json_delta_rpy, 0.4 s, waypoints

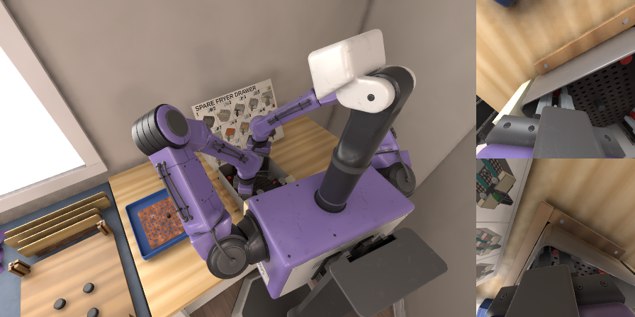R 471 -47 41, 0 0 -100, -64 -77 0, 17. L 321 78 42, 0 -1 -100, 86 -50 1, 17. Base. Camera -137 299 796, 64 -26 -72, -39 -92 -1

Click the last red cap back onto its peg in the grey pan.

{"right": {"position": {"x": 0.1, "y": -1.0, "z": -6.1}, "rotation": {"roll": -0.1, "pitch": 0.0, "yaw": 0.0}, "grip": 0.00}, "left": {"position": {"x": 0.0, "y": 0.0, "z": -7.2}, "rotation": {"roll": 0.2, "pitch": -0.1, "yaw": 0.0}, "grip": 0.00}}
